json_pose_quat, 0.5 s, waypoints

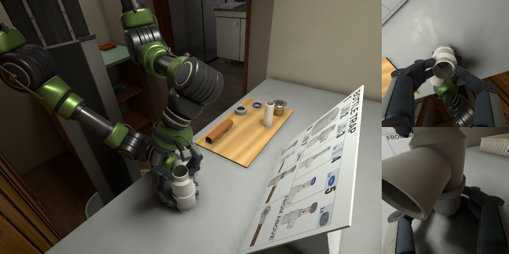R 527 107 25, 95 -9 -30, -10 -100 -1, 49, tips 0 -33 145, 12 33 146, -12 33 146. L 533 103 132, 0 0 -100, -24 -97 0, 36, tips 0 26 145, 12 -27 147, -12 -27 147. Base. Camera 890 -50 544, -70 40 -59, 55 83 -10
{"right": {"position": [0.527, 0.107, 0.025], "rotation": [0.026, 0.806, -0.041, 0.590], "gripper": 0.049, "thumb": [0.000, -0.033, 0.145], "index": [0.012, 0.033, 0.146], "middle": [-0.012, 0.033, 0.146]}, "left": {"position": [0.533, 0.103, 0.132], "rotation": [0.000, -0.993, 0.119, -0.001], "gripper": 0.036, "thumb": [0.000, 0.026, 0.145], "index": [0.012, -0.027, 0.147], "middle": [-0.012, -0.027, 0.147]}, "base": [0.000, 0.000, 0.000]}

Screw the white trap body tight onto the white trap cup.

{"right": {"position": [0.526, 0.107, 0.023], "rotation": [0.027, 0.807, -0.039, 0.589], "gripper": 0.035, "thumb": [0.000, -0.002, 0.134], "index": [0.012, 0.006, 0.137], "middle": [-0.012, 0.005, 0.137]}, "left": {"position": [0.533, 0.105, 0.132], "rotation": [0.001, -0.884, -0.467, -0.001], "gripper": 0.039, "thumb": [0.000, 0.028, 0.144], "index": [0.012, -0.029, 0.147], "middle": [-0.012, -0.028, 0.147]}}
